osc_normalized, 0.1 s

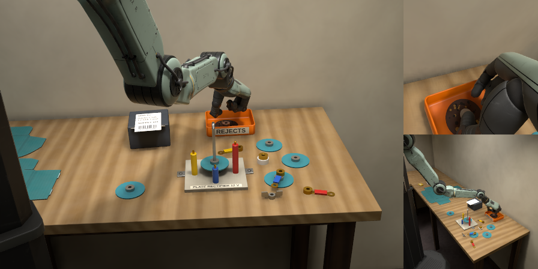R 614 417 900, -5 31 -95, 99 16 0, 16, tips 22 32 129, 23 81 131, 8 52 89, -14 49 79. Base. Camera -135 -673 1528, 46 76 -47, 84 -54 -5

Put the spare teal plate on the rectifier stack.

[-0.068, -0.024, 0.042, -0.008, -0.021, 0.102, 0.71, 0.000, 0.000, 0.000, 0.000, 0.000, 0.000, 0.000, 0.000, 0.000, 0.000, 0.000, 0.000, 0.000, 0.000, 0.000]
